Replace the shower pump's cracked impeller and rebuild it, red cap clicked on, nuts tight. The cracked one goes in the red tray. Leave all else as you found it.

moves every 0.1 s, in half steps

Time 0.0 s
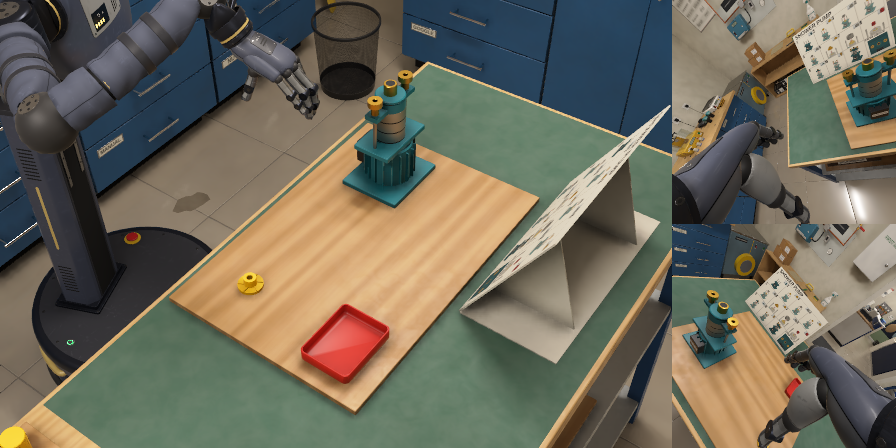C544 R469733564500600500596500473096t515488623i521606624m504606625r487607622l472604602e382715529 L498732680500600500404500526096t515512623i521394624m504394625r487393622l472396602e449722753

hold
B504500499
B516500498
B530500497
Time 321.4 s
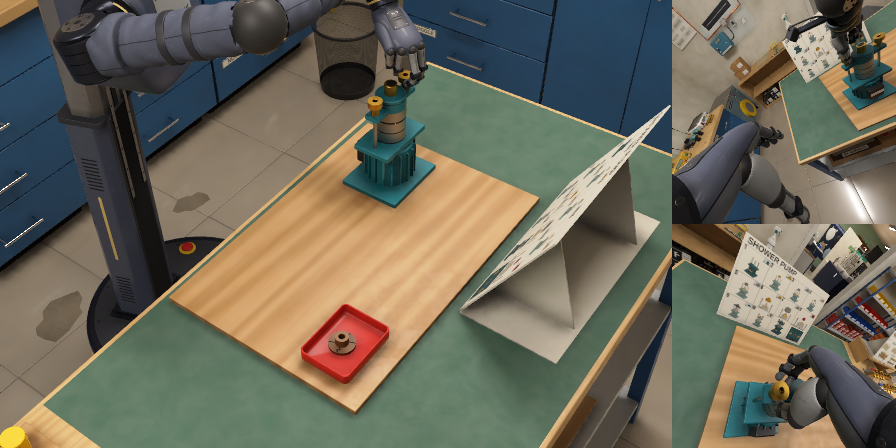C544 R525756612500600499558500418025t509526623i525567625m506565625r490542556l478542551e462701569 L503732700500600500411500545096t515512623i521394624m504394625r487393622l472396602e450721776

R498498501502400499500t500499500
R497498499503402501500t502499500r500499502l500499501
R499500498501402502500t503500500i499500500m500501500r500500503l500499504e464518422
R499500498502406499500t506504501i499496500m501497500r500498510l501498509
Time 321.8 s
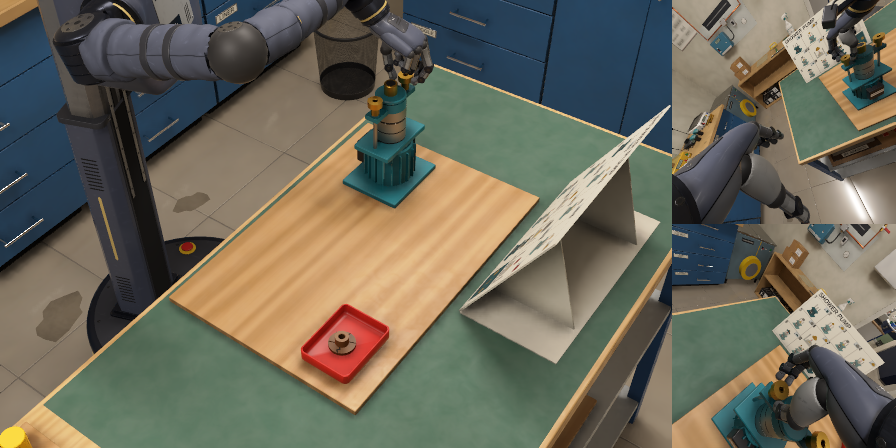C544 R525756612499600499598501479028t511525623i525568625m506567625r490542558l478541552e454702551 L503732700500600500411500545096t515512623i521394624m504394625r487393622l472396602e450721776

R500498500502432499500m501496500
R500500500502470499500i499496500
R501500502502528499500t501501500i499499500m499500500l500500501e506486515
R499500503500580500500t501511497i499495499m499497499r500500499l500500499
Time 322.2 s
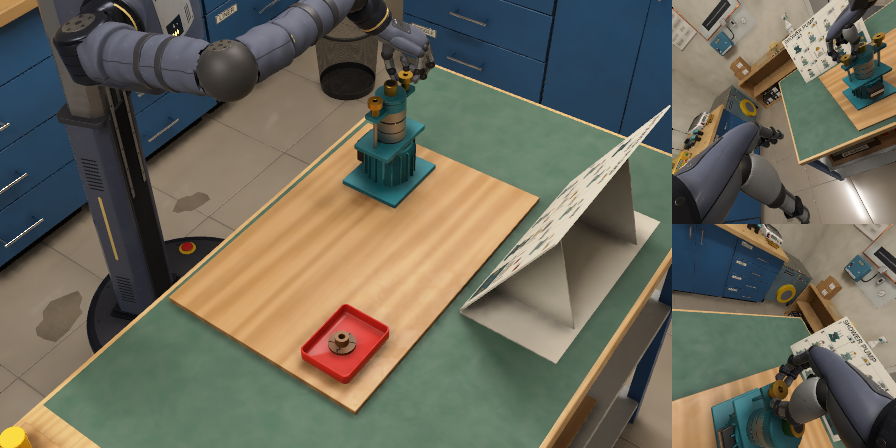C544 R525756612500600500600500499023t515527625i524566626m506565625r490540566l479539560e452704547 L503732700500600500411500545096t515512623i521394624m504394625r487393622l472396602e450721776

R499500503500604500500t502521493i499490497m499492496r500500497l500500497
R501500502500608500500t503526490i498487495m500489495l501500497e538478588
R502498499500610500500t506524491m500489495r500500497
R502498499498610501500t510524491i498488496m500487495r500500497l501501497
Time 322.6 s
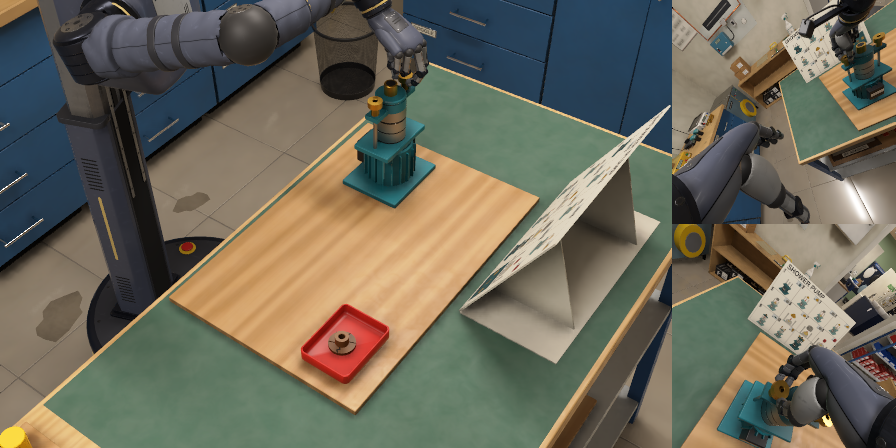C544 R525756612500600501570501428016t506532623i524563625m506563624r490540563l479539557e460700564 L503732700500600500411500545096t515512623i521394624m504394625r487393622l472396602e450721776

R502498499498598501500t514524492r500500497
R502496504499584498500t516523492i498488496m500492497r500500497l500500498
R505496504500564500500t512523492m499492497r500500497l500500498
R507498505500542500500t512519494i497489497m499494498l500500498e508506543
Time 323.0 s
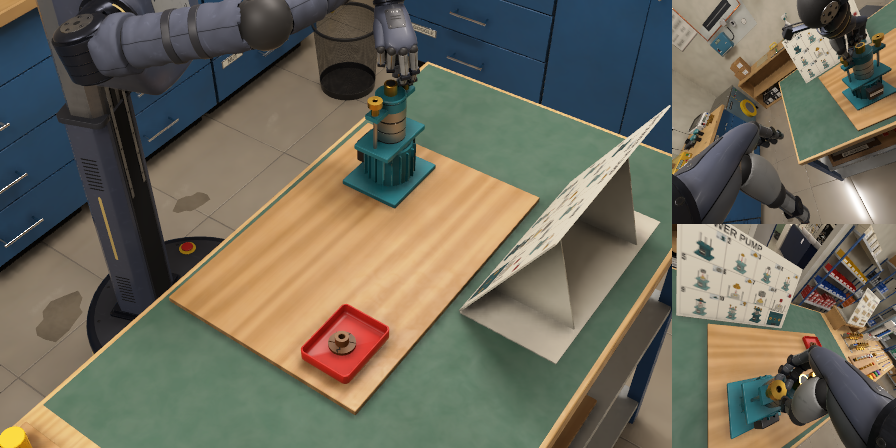C544 R524756611500600500515500401009t504536621i525563625m506557622r491540559l479540554e465704579 L503732700500600500411500545096t515512623i521394624m504394625r487393622l472396602e450721776

R507498505500522500500t512513497i497491498m500497500r499501498l500501498
Rt513508499i498493498m500499500l500501498
Rt513504500i499494498m500500501
Rt512502501i499495499m500501501r500501499l500501499
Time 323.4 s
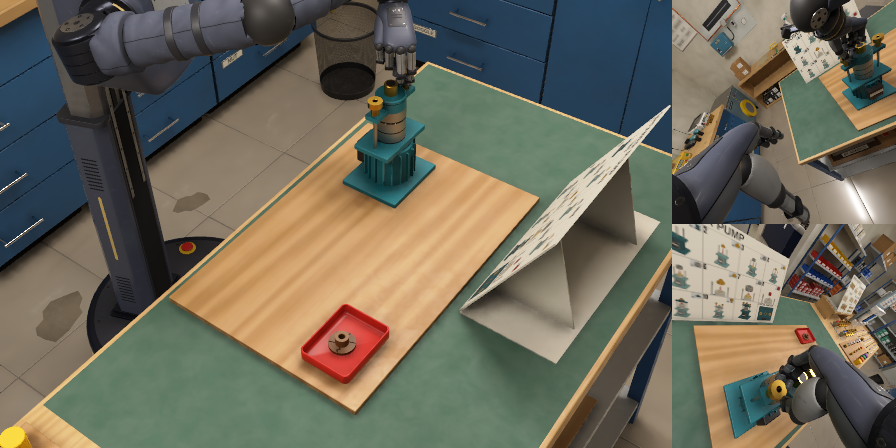C544 R524756612500600500505500400011t504535622i524564625m506558624r490541557l479541552e465704582 L503732700500600500411500545096t515512623i521394624m504394625r487393622l472396602e450721776

R508498503t508502500i499497499
Rt501502500i500498500m500499500
R507498501t497502499i500499500m500499499r500499501l500499501
R507492501t498501499i500501500m500501499
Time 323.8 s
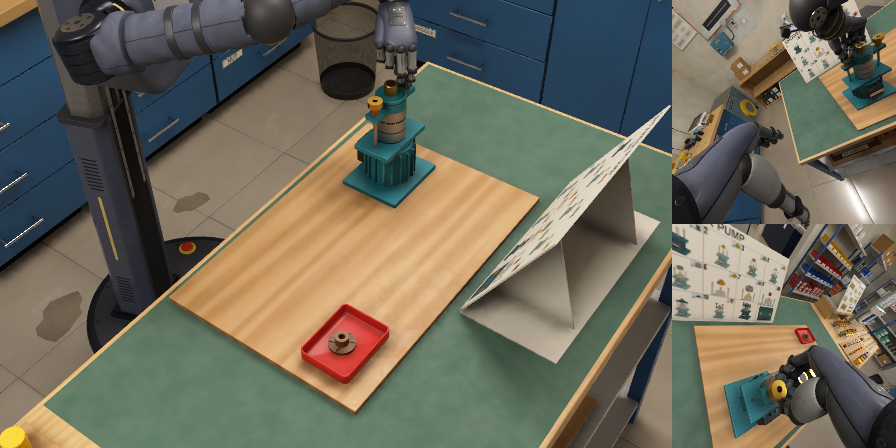C544 R524755612500600500505500400015t504533623i524565626m506559625r490541557l478541551e465704583 L503732700500600500411500545096t515512623i521394624m504394625r487393622l472396602e450721776

R505484502t499499499i500502499m500502499
R504466503t500497499i500504499m500503499
R500448500t506493501i500504500m500506500r500500502l500500502
R491442496500498500500t508494502i500502500r500501505l501498503
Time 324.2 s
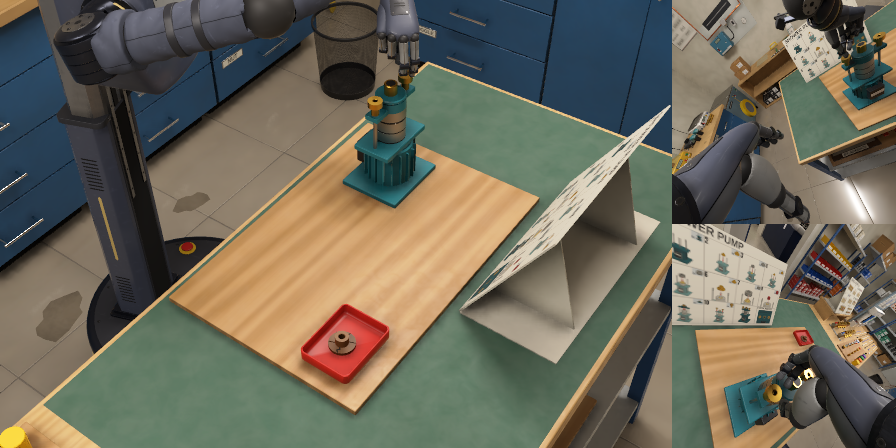C544 R525748612500600500505500400022t504529622i524569625m506564624r490540558l478541553e465700583 L503732700500600500411500545096t515512623i521394624m504394625r487393622l472396602e450721776

R478444491500494500500t509493502i500502500m500507501r500500505l501499505e485458483
R456458484500486500500t506487501i500510500m500513501r500499503e475448455
R436474476500480500500t504480501i500518500m500519501r500499503l500500503e464442435
R421480469501474502500i500516500m500516500r500500502e447428426
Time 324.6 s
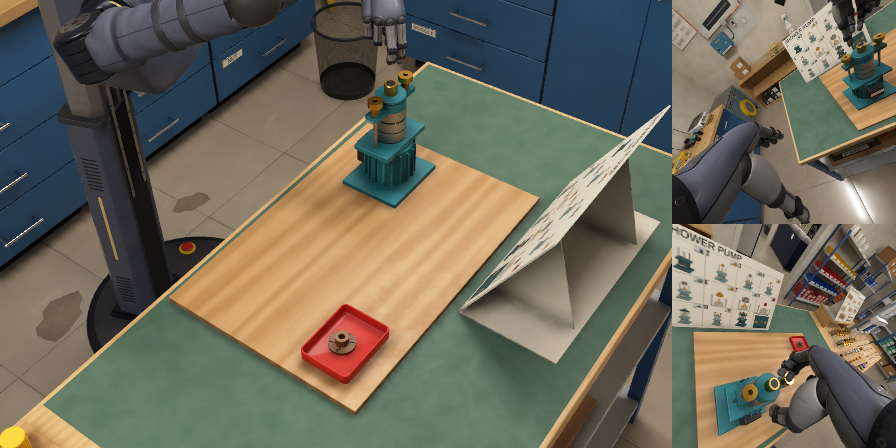C544 R516739609501600500515499401049t514515624i524579625m506579625r490540563l479539558e459690574 L503732700500600500411500545096t515512623i521394624m504394625r487393622l472396602e450721776

R410482465501472502500t501490500r500500502l500500502e430416430
R406482465501472502500e421418437
R407482467501470502500r500500501e417428444
R417484470499474503500e424446449
